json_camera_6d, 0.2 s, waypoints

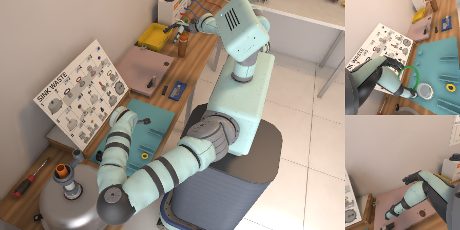R -14 -398 1335, -75 64 16, -48 -70 53, 81, tips 13 -10 103, 18 89 104, 3 90 105. L -190 51 1029, -2 61 79, 46 71 -53, 64, tips 14 0 105, 20 -77 105, 5 -77 105. Base. Camera 1839, 6 -63 -77
{"right": {"position": [-0.014, -0.398, 1.335], "rotation": [-0.452, -0.324, -0.831, -0.478, -0.699, 0.532], "gripper": 0.081, "thumb": [0.013, -0.010, 0.103], "index": [0.018, 0.089, 0.104], "middle": [0.003, 0.090, 0.105]}, "left": {"position": [-0.190, 0.051, 1.029], "rotation": [0.887, -0.356, 0.295, 0.462, 0.709, -0.533], "gripper": 0.064, "thumb": [0.014, 0.000, 0.105], "index": [0.020, -0.077, 0.105], "middle": [0.005, -0.077, 0.105]}, "base": [0.000, 0.000, 0.000]}

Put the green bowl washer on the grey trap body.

{"right": {"position": [-0.014, -0.398, 1.335], "rotation": [-0.453, -0.323, -0.831, -0.478, -0.699, 0.532], "gripper": 0.081, "thumb": [0.013, -0.010, 0.103], "index": [0.018, 0.089, 0.104], "middle": [0.003, 0.090, 0.105]}, "left": {"position": [-0.221, 0.067, 0.987], "rotation": [0.852, -0.410, 0.325, 0.523, 0.681, -0.512], "gripper": 0.049, "thumb": [0.015, -0.009, 0.105], "index": [0.020, -0.072, 0.106], "middle": [0.005, -0.072, 0.105]}, "base": [0.000, 0.000, 0.000]}
